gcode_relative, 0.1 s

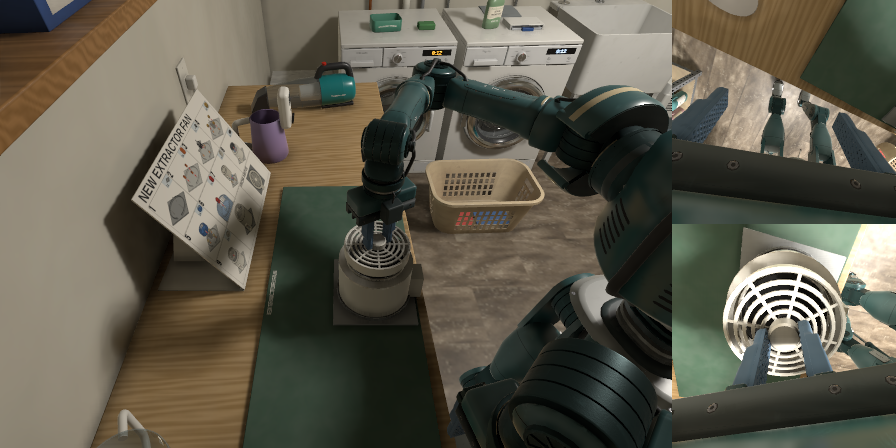R 411 -252 172, 1 1 -100, -98 -20 -1, 30. L 449 172 261, 0 0 -100, 0 -100 0, 110. Base. Camera 605 225 709, -17 -69 -70, -97 25 -2

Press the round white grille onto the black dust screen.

T1 G91 G1 X0.8 Y-0.1 Z-1.4 A0.0 B0.0 C0.0 S20.6
